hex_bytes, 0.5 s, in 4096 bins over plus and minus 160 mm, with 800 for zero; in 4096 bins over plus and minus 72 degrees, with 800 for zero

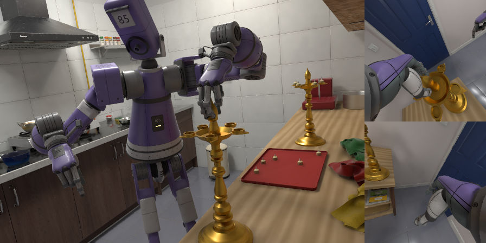R -343 312 781, 24 97 8, 32 0 -95, 52, tips 15 1 125, 15 93 126, 6 43 74, -10 40 66. L 67 129 736, 1 100 1, 52 -2 85, 32, tips 13 -22 124, 24 -70 126, 5 -69 125, -10 -42 57. Base. Camera 505, -2 19 98, 99 12 0

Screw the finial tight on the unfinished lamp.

80080080080080080074F8008008008008008008008008008008008007F18077F5804805197A818127FB8008017F47F38007E77FC801814854800800800
